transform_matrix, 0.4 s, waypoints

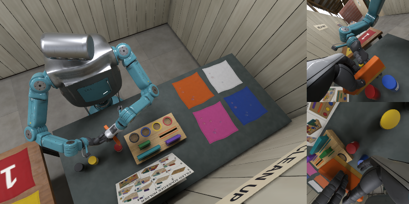R 427 -48 971, -17 99 -3, 1 -3 -100, 93, tips 15 -7 125, 21 101 125, 4 101 125. L 461 -25 993, 3 -7 -100, -17 98 -7, 15, tips 15 -31 124, 21 -61 125, 4 -60 125. Base. Camera 761 25 2016, -34 24 -91, 48 88 6
right matrix: 0.986 0.009 -0.166 0.427 0.166 -0.027 0.986 -0.048 0.004 -1.000 -0.028 0.971; gripper: 0.093; thumb: 0.015 -0.007 0.125; index: 0.021 0.101 0.125; middle: 0.004 0.101 0.125
left matrix: -0.985 -0.172 0.026 0.461 -0.173 0.982 -0.071 -0.025 -0.013 -0.074 -0.997 0.993; gripper: 0.015; thumb: 0.015 -0.031 0.124; index: 0.021 -0.061 0.125; middle: 0.004 -0.060 0.125
base: 0.000 0.000 0.000

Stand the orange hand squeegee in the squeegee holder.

right matrix: 0.973 0.074 -0.220 0.439 0.225 -0.064 0.972 -0.103 0.058 -0.995 -0.079 0.972; gripper: 0.091; thumb: 0.015 -0.006 0.125; index: 0.021 0.100 0.126; middle: 0.004 0.100 0.125
left matrix: -0.982 -0.185 0.027 0.462 -0.186 0.980 -0.071 -0.021 -0.013 -0.075 -0.997 0.993; gripper: 0.000; thumb: 0.017 -0.050 0.118; index: 0.020 -0.048 0.121; middle: 0.005 -0.053 0.122
